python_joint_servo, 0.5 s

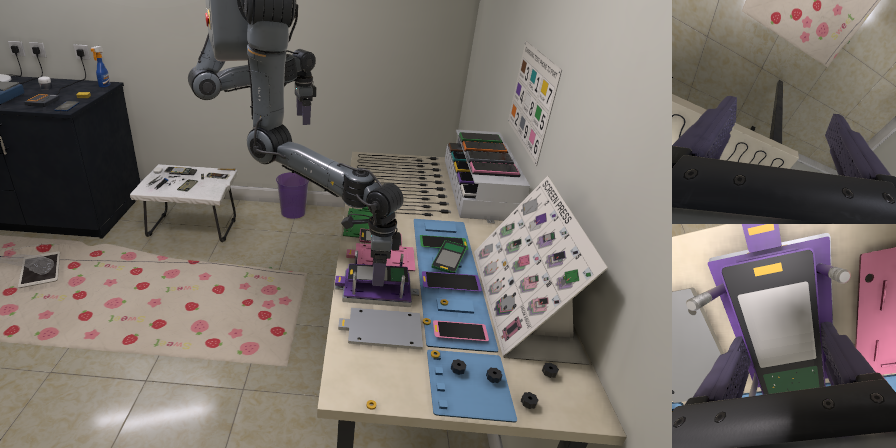R joints -5 -6 49 95 5 -86 -35, 258 -510 60, 0 -1 -100, 34 94 -1, 74. L joints -32 -1 9 134 16 -103 -23, 239 311 195, 0 0 -100, 0 100 0, 94. Torso joints 619. Base. Camera -149 -1483 828, 24 82 -52, 96 -26 3
right.servo_j([-0.091, -0.106, 0.851, 1.650, 0.092, -1.506, -0.603])
right.gripper.move(0.074)
left.servo_j([-0.554, -0.023, 0.149, 2.334, 0.274, -1.790, -0.406])
left.gripper.move(0.094)
torso.move(0.619)
base.move(0.000, 0.000, 0.000)

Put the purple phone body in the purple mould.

right.servo_j([-0.080, -0.105, 0.860, 1.603, 0.087, -1.468, -0.607])
right.gripper.move(0.065)
